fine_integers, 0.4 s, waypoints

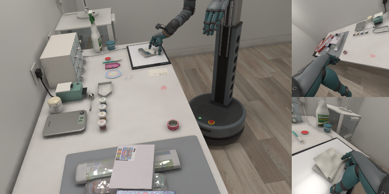R 298 -316 762, 32 -14 -94, -33 -94 3, 64, tips 14 -8 123, 15 100 125, 6 44 75, -10 40 66, -21 39 60. L 478 150 1049, 0 0 -100, -100 0 0, 96, tips 15 12 123, 21 -106 124, 4 -106 125, -13 -107 122, -28 -104 102. Camera 1471 608 1459, -61 -54 -58, -61 78 -9
29779,-31648,76233,29673,-5020,5238,6447,1428,-777,12335,1521,9988,12498,608,4351,7469,-971,4016,6640,-2088,3890,5964,47802,15021,104879,22218,-22190,-24,9600,1508,1197,12309,2109,-10566,12423,399,-10620,12530,-1253,-10690,12154,-2814,-10437,10222

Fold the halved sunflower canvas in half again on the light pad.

29705,-31617,76127,29698,-5022,5211,4534,1453,-148,12476,1459,9605,12579,630,4355,7431,-980,4054,6641,-2102,3893,5910,47795,15029,104884,22215,-22188,-18,9600,1508,1198,12309,2109,-10566,12423,399,-10620,12530,-1253,-10689,12154,-2814,-10437,10222
